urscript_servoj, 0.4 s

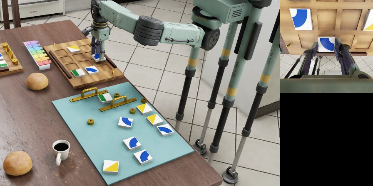R joints -14 108 93 113 74 80 -95, 553 -310 55, 0 0 -100, -5 -100 0, 49. Torso joints 573. Base. Camera 1369 1023 986, -51 -63 -59, -82 57 11
servoj([-0.2376, 1.8877, 1.6255, 1.9736, 1.2925, 1.4038, -1.6522])
rq_move(151)
set_torso([0.573])
set_base([0.000, 0.000, 0.0000])

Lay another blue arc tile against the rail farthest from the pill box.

servoj([-0.2368, 1.8823, 1.6324, 1.9754, 1.3009, 1.3970, -1.6549])
rq_move(163)
set_base([0.000, 0.000, -0.0001])
